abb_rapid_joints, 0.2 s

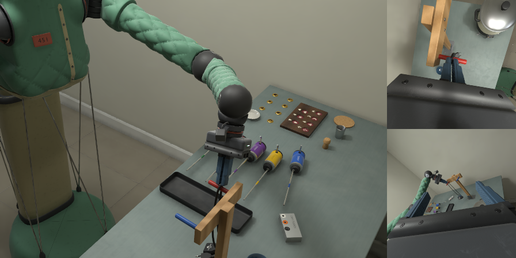R joints 16 46 30 114 -83 67 0, 686 -553 1380, 77 64 -7, 55 -71 -43, 110. L joints 75 13 -55 68 -111 85 -36, 1009 -52 1213, 23 -38 -90, -97 -18 -18, 5. Torso joints 805. Camera 1566 -798 2051, -54 60 -59, 72 70 5
T_ROB_R: MoveAbsJ [15.7,46.0,29.6,114.2,-82.6,66.7,-0.2], vmax, fine, tool0;
T_ROB_R: g_MoveTo 110.0;
T_ROB_L: MoveAbsJ [75.2,13.2,-55.5,67.5,-111.1,85.4,-36.5], vmax, fine, tool0;
T_ROB_L: g_MoveTo 4.7;
Set_torso [805.2];

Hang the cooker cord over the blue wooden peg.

T_ROB_R: MoveAbsJ [15.8,46.0,29.5,114.2,-82.6,66.7,-0.2], vmax, fine, tool0;
T_ROB_L: MoveAbsJ [75.2,13.0,-55.5,67.2,-111.0,85.3,-36.5], vmax, fine, tool0;
T_ROB_L: g_MoveTo 0.0;
